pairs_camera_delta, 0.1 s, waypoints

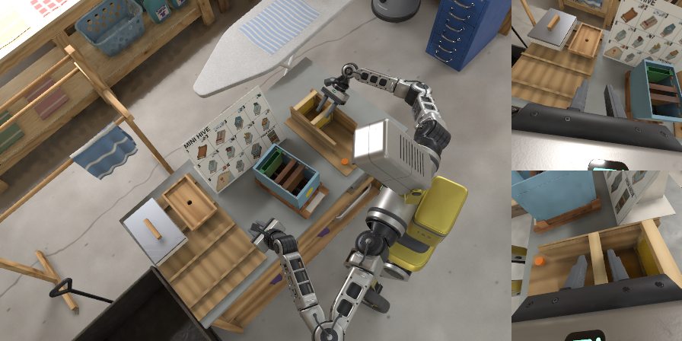R 295 -256 1811, -46 76 45, -65 -64 42, 39. L -2 202 1474, -46 -16 87, 67 -71 22, 30. Base. Camera 2486, -16 -42 -89

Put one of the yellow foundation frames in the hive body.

R: position x=+2 y=+7 z=+12 rotation rx=+0.2 ry=-0.1 rz=-0.4 | L: position x=+0 y=+0 z=+1 rotation rx=-0.1 ry=+0.2 rz=-0.1
